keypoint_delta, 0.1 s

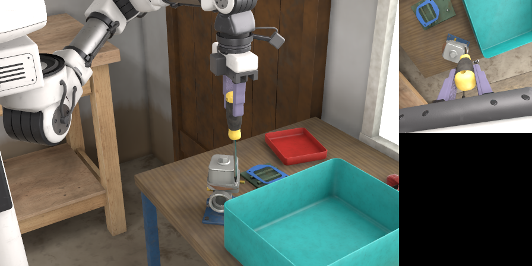R 56 470 1002, -1 100 0, 38 0 -92, 31. Base. Camera 758, -1 47 88, 100 3 0

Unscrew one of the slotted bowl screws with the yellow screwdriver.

R500499500512500472488500528 B500500500
